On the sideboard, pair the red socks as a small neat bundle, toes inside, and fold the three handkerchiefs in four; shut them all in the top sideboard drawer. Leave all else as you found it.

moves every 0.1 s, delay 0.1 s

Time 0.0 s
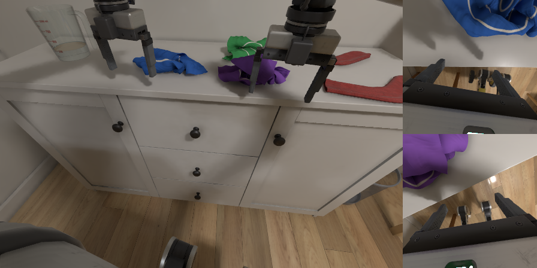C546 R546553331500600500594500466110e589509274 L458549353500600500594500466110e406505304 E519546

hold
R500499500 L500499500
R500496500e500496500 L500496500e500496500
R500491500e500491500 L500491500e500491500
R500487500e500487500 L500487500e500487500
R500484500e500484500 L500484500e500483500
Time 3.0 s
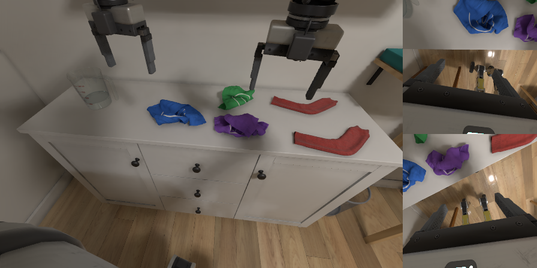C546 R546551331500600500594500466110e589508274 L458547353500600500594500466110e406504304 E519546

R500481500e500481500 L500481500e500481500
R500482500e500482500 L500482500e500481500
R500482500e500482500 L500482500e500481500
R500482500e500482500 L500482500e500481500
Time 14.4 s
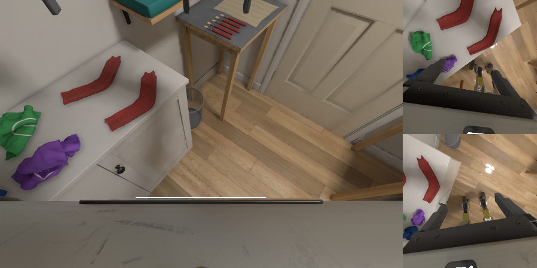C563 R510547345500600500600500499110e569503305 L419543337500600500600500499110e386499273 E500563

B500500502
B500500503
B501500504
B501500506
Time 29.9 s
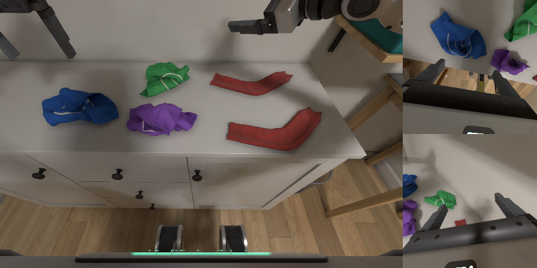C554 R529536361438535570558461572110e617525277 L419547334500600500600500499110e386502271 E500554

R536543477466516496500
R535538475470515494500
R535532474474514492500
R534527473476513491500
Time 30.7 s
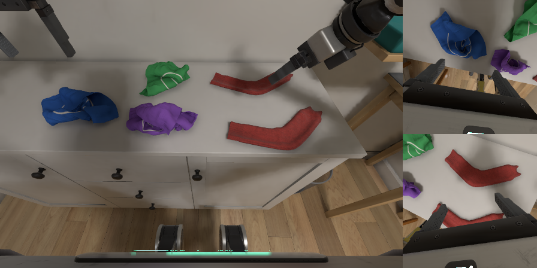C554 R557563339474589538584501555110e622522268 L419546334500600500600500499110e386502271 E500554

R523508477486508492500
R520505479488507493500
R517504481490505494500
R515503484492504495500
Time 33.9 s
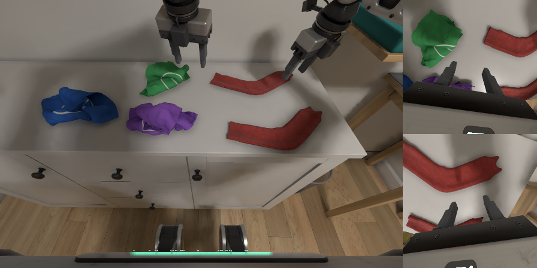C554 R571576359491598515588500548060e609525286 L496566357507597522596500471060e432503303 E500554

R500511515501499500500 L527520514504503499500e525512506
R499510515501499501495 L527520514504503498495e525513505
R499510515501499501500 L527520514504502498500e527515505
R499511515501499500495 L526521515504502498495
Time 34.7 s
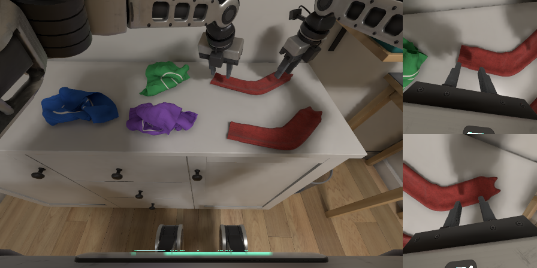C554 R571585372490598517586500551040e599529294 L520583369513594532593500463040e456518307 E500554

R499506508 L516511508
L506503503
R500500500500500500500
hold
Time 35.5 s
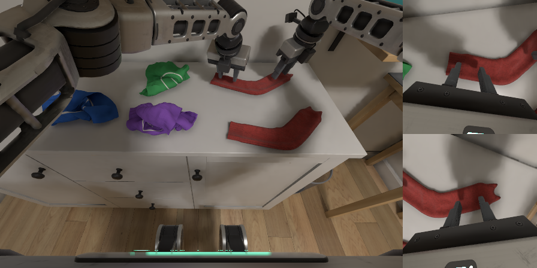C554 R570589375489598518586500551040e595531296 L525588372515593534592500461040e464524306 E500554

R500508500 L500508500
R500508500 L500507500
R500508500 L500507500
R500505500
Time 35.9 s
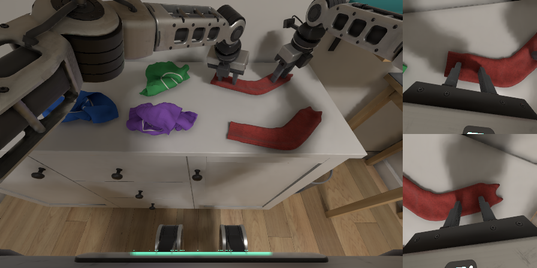C554 R571592375490598518586500551040e595533296 L525592372515593534592500461040e464526306 E500554

L500502500
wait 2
R500504500 L500503500
R500506500 L500505500
R500506500 L500506500
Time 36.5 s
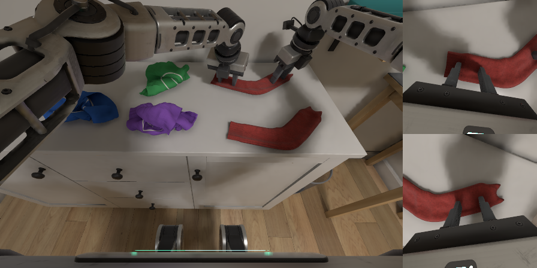C554 R571593376489598518586500551040e595534296 L525592372515593535592500461040e464527306 E500554

hold
hold
R500504500 L500503500
R500502500500500500494 L500501500500500500494
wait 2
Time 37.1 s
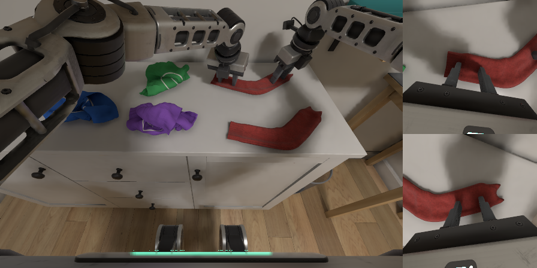C554 R571593375489598518586500551036e595534296 L525592372515593535592500461040e464527306 E500554

L500501500
R500502500499500500494 L500501500499500500494
hold
hold
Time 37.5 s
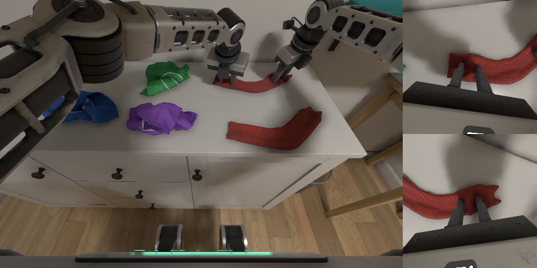C554 R570593375489598518586500551028e595534296 L525592372515593535592500461028e464527306 E500554

hold
R500502500500500500494 L500501500500500500494
hold
hold
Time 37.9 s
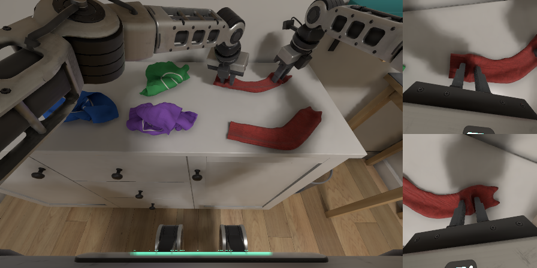C554 R570593375489598518586500551022e595534296 L525592372515593534592500461022e464527306 E500554

hold
R501501500500500500494 L500501500500500500494
hold
hold
hold
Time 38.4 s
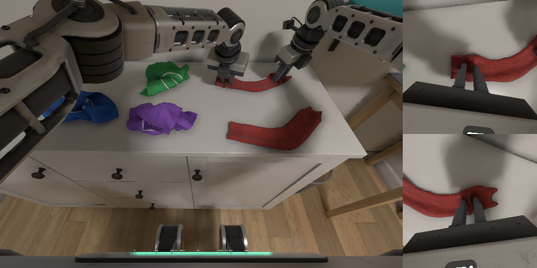C554 R570593375489598518586500551017e595534296 L525592372515593535592500461016e464527306 E500554

R501502500500500500494 L500501501500500501494
hold
hold
hold
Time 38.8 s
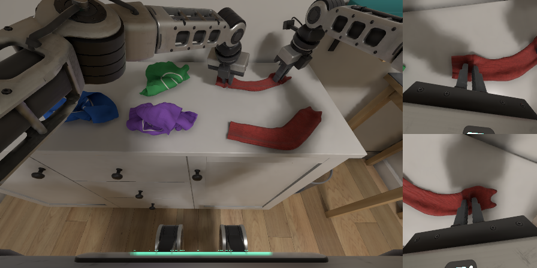C554 R570593375489598518586500551011e595534296 L525592372514593535592500461011e465527306 E500554

R500502500500500500497 L500501500500500500497
R500502500500500500504 L500501500500500500497
hold
hold
R501502501500500499490 L499501500500500500495
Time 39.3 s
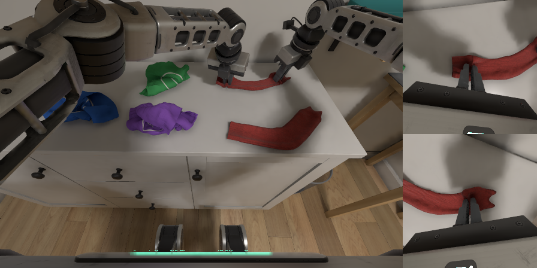C554 R570593375489598518586500552006e595534296 L526592372515593535592500461007e464527306 E500554

hold
L499501501
R502502500
hold
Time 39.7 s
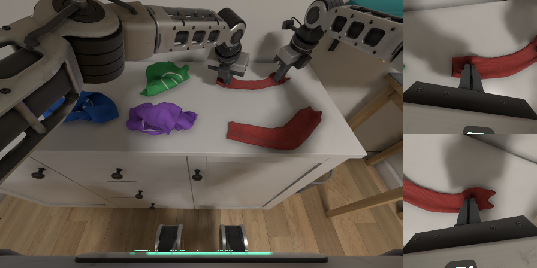C554 R570593375489598518586500552003e595534296 L526592372515592535592500461003e464527306 E500554

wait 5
R502496499 L499496499
R502491498 L499490498e499489501
R502487497e505489498 L499486498
R501486497e504490498 L499486498
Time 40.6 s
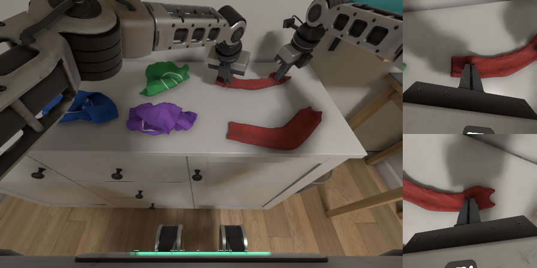C554 R570591375489598518586500552003e596533296 L526591371515593535592500461003e464525306 E500554

R501485498 L498486498
R501486497 L498486498
R502486497 L499487497
R502487498 L499487498
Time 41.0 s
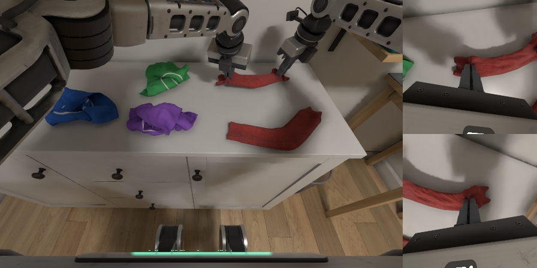C554 R570586373489598518586500552003e598530295 L525585370515593535592500461003e462521306 E500554

R502491499 L499491499
hold
R501499500
hold
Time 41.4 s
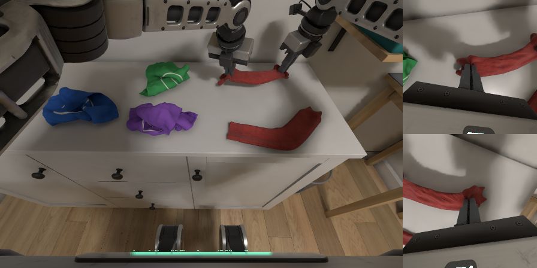C554 R570582373489598518586500552003e598528294 L525582369515593535592500461003e461519306 E500554

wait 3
R503497490500499500500 L501497489500498500500
R505495480500498500500 L504495477500497500500
R506494476500497500500 L505494472500497501500
R505494476500497500500 L505495471499497501500
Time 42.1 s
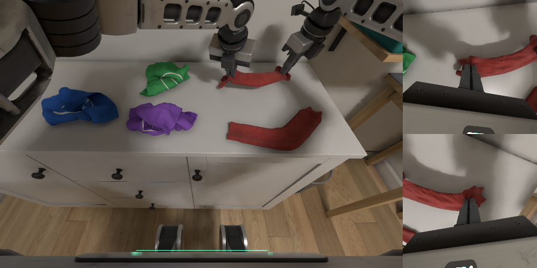C554 R570581369489598518585500553003e602528291 L526581364515592535593500463003e459516306 E500554

R505495476500497499500 L505496472500497500500e496484497
R505494476500497499500e517494483 L505495472500497500500e498483496
R505494476499497500500 L505495471499497500500
R504495476499497500500 L505496471499497500500
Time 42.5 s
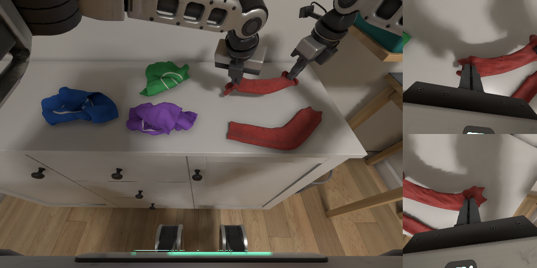C554 R572579358488598518582500557003e610527284 L529578352513592536594500467003e458509305 E500554

R504498475500498500500 L506499472500497500500
R504500475500498500500 L506502472
R505502474500498500500 L506504471500498500500e506491496
R505503475500498500500 L505504471500498500500e507491496
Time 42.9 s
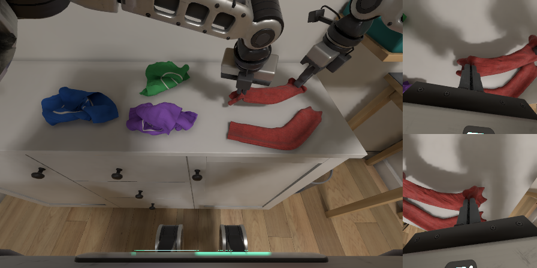C554 R573578348487598517580500560003e617526277 L531578340511593536595500470003e458505304 E500554

R504503475500497500500 L505503471499498500500e508492496
R504503475 L506503472499498500500
R504504474500498500500 L506504472500497500500
R504503474500498500500 L506504471
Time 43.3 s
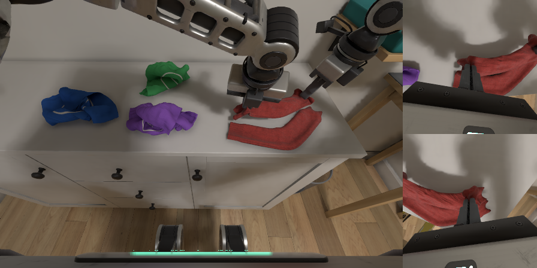C554 R575580337487598516578500562003e622527268 L533579328510593536596500473003e461501302 E500554

R504503475499497500500 L505503471500498501500
R503503477 L505503474499498501500
R502502485 L503502484499498500500
R501501495500499500500 L501501494
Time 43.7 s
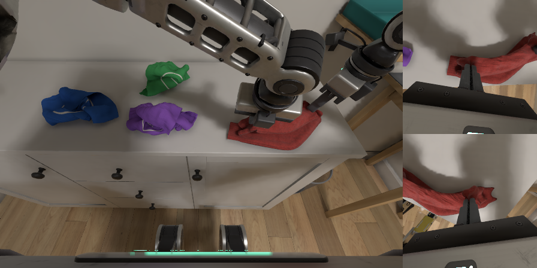C554 R576581326486598516576500565003e626528259 L535581316509593537597500476003e465500300 E500554

hold
hold
hold
hold
hold
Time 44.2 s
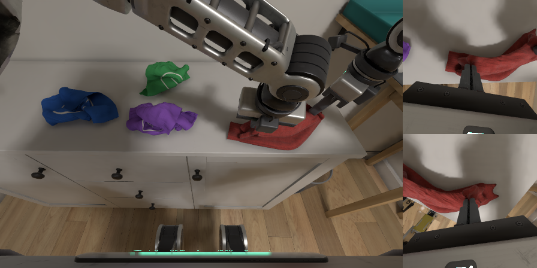C554 R577581325486598516576500565003e627528258 L536581314509593536597500477003e466500300 E500554

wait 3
R500505499 L500505500
R499511498 L500511499
R499514498 L500514499
R499514499 L500513499e505504500
R500514499 L500512499e505504500
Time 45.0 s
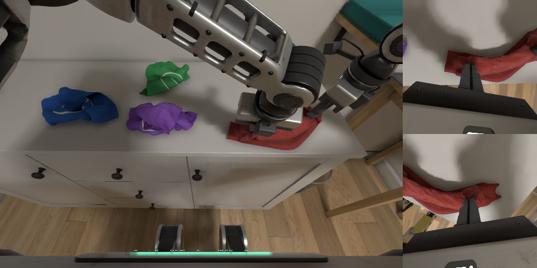C554 R576585325486598515576500566003e627529258 L536585314508593536597500477003e467502301 E500554

R500513498 L501511500e504504500
R500507499 L500508500
hold
R500500500
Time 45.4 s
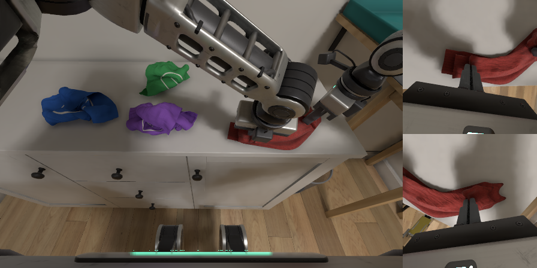C554 R576590324486598516576500565003e627530258 L536589314508593536597500477003e468503301 E500554

hold
hold
R500500500500500500510 L500500500500500500510
R500500500500500500509 L500500500500500500508
hold
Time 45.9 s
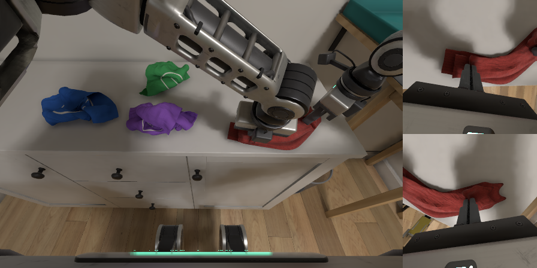C554 R576590324486598516576500565005e627530258 L536589314509593536597500477008e468503301 E500554

hold
hold
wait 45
R500500500500500500511 L500500500500500500512
hold
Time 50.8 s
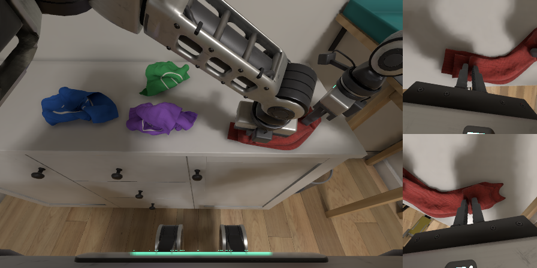C554 R576590324486598516576500565016e627530258 L536589314509593536597500477011e468503301 E500554

hold
hold
R500500500500500500511 L500500500500500500511
hold
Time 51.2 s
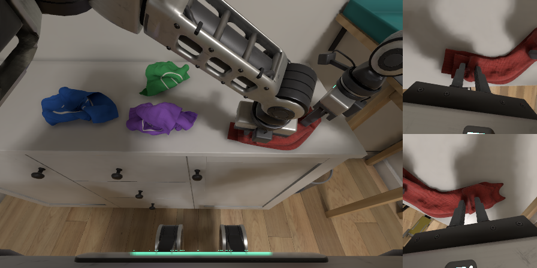C554 R576590324486598516576500565033e627530258 L536589314509593536597500477034e468503301 E500554

R500500500500500500511 L500500500500500500511
hold
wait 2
R500498500 L500498501
R500491501 L499491502
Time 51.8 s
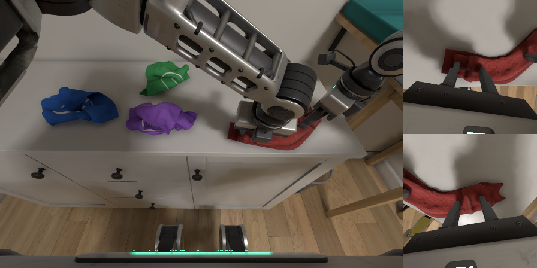C554 R576590324486598516576500565045e627530258 L536589314509593536597500477045e468503301 E500554

R501485501 L498485503499500500500
R502483501 L498483503498500500500
R502483501 L497484503498500501500
R501482501 L498484503
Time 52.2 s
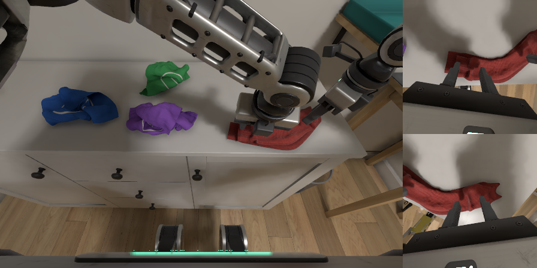C554 R577585324486598516576500565045e627529257 L535584315509593535597500477045e466501301 E500554

R501484500 L498485503499500500500
R501491500
L500498501
hold
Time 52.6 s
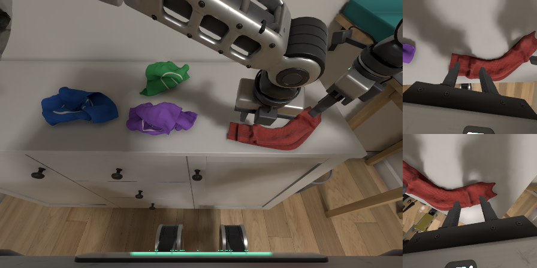C554 R577579324486598516576500565045e627528257 L534578316508594533597500477045e463499301 E500554

L500500500
R500500500499502499505 L497499500499500500504
R501499501497507499500e498495506 L490494502498499501500e496499501
R501499503496512498509 L483490504497499501503e483493501
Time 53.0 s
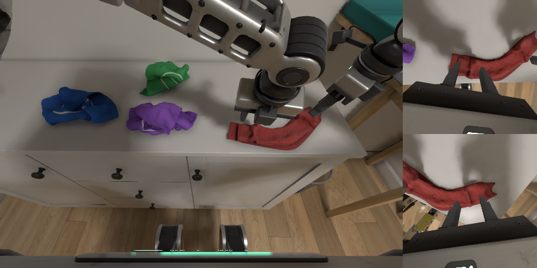C554 R577579325487598515576500565045e627527258 L534578316508594533597500477049e463499301 E500554

R501498503495514498500 L480488505497499500500e479492501
R501499502494514498504 L479488505497499500504e478493500
R501499502494514498500 L480489505497499501500
R501498502495514498505 L480489504497499501503
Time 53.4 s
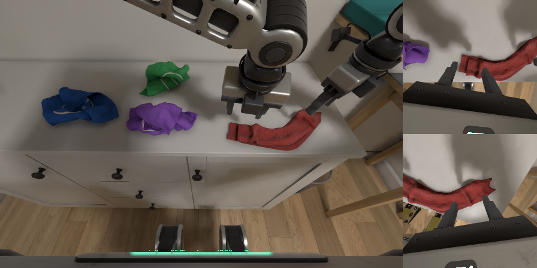C554 R578578326492599510587502549058e625526262 L526574318507595529598499479056e455496301 E500554

R502498503495514498500 L480488505497499501500
R502498503495514498504 L479488505496499501504
R501499502494514498500 L480489505496499501500
R501498502494514498504 L480489504497499501503
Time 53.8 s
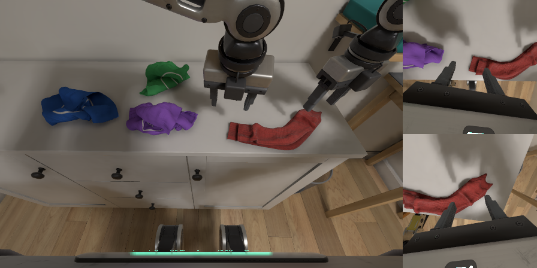C554 R578577327496600503596503529067e623525266 L518569320505597524598500480063e446495301 E500554

R502498503495514498500 L480488504497499501500
R501499503495514498504 L480488505497499501504
R501499502494514498500 L480489505496498501500e482496496
R501499502494514498500 L478490505496498501500e481496495
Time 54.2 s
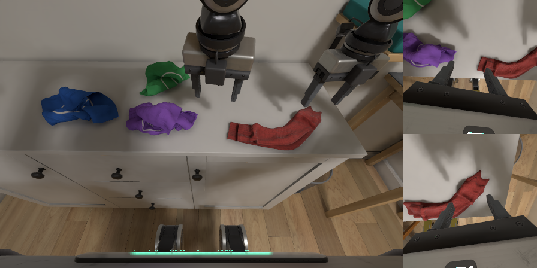C554 R579576328499600496600502508075e621525271 L509564322504598520598500482070e437494300 E500554

R502501503495515500500 L473491505497498500500e477498494
R502504503495516502503 L469493504497498500500
R503505503495516503500 L467493504497497501500
R502504503495516503500 L467494504496497501500
